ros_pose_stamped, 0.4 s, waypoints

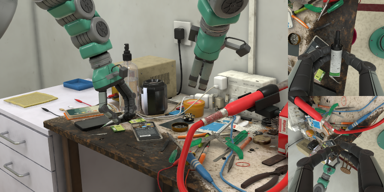R 738 -187 236, 29 47 -84, -82 -32 -47, 22, tips 0 -20 145, 12 19 147, -12 19 147. L 734 86 88, 14 -30 -94, -99 0 -14, 23, tips 0 21 145, 12 -19 146, -12 -20 146. Camera -94 -848 505, 67 69 -28, 70 -71 -4
right_pose: {position: {x: 0.7381, y: -0.1865, z: 0.2362}, orientation: {x: -0.814, y: 0.506, z: -0.001, w: 0.287}}
right_gripper: {position: 0.0223}
right_thumb: {thumb_x: 0.0000, thumb_y: -0.0203, thumb_z: 0.1452}
right_index: {index_x: 0.0115, index_y: 0.0187, index_z: 0.1468}
right_middle: {middle_x: -0.0115, middle_y: 0.0194, middle_z: 0.1470}
left_pose: {position: {x: 0.7345, y: 0.0855, z: 0.0878}, orientation: {x: 0.689, y: -0.704, z: 0.159, w: 0.057}}
left_gripper: {position: 0.0230}
left_thumb: {thumb_x: 0.0000, thumb_y: 0.0210, thumb_z: 0.1447}
left_index: {index_x: 0.0115, index_y: -0.0185, index_z: 0.1460}
left_middle: {middle_x: -0.0115, middle_y: -0.0197, middle_z: 0.1464}

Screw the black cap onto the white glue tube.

right_pose: {position: {x: 0.7379, y: -0.1864, z: 0.2361}, orientation: {x: -0.814, y: 0.506, z: 0.000, w: 0.287}}
right_gripper: {position: 0.0226}
right_thumb: {thumb_x: 0.0000, thumb_y: -0.0198, thumb_z: 0.1454}
right_index: {index_x: 0.0115, index_y: 0.0198, index_z: 0.1466}
right_middle: {middle_x: -0.0115, middle_y: 0.0193, middle_z: 0.1470}
left_pose: {position: {x: 0.7282, y: 0.1022, z: 0.0539}, orientation: {x: 0.704, y: -0.709, z: 0.032, w: 0.007}}
left_gripper: {position: 0.0081}
left_thumb: {thumb_x: 0.0000, thumb_y: 0.0036, thumb_z: 0.1377}
left_index: {index_x: 0.0115, index_y: -0.0062, index_z: 0.1416}
left_middle: {middle_x: -0.0115, middle_y: -0.0065, middle_z: 0.1421}
